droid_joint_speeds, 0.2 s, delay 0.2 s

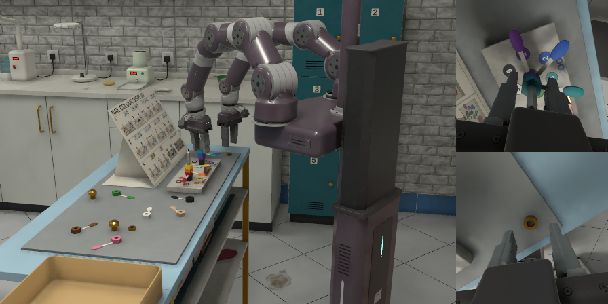R joints -3 57 23 66 0 33 -1, 539 -166 62, 1 0 -100, 7 -100 0, 44. L joints -15 41 44 58 17 35 -88, 502 30 91, 0 -17 -99, -100 0 0, 36. Torso joints 827. Base. Camera -841 1406 698, 63 -71 -31, -75 -66 -1

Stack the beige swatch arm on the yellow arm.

[0.00, -0.01, 0.00, 0.01, 0.00, -0.01, 0.00, 0.53, -0.01, -0.26, -0.03, 0.15, -0.05, 0.13, 0.07, 0.61, 0.000, 0.000, 0.000, 0.00]
